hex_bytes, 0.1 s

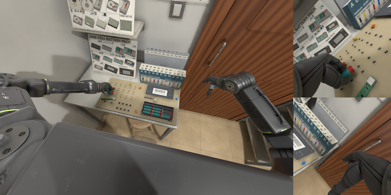R 356 480 341, 0 100 0, 7 0 100, 81, tips 13 -10 103, 18 89 104, 3 89 105, -11 90 102, -24 88 86. L -291 640 424, 0 100 0, -24 0 -97, 14, tips 13 -25 104, 20 -52 105, 5 -51 105, -8 -34 51, -17 -33 47. Base. Head 12 60. Camera 695, 0 87 50, 100 0 0

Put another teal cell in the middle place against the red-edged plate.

80080080080080080000080080080080080080080080080080080080080080080098C83A8017CE800800FFF800800800800800800800800800800800800800800800800800800800800
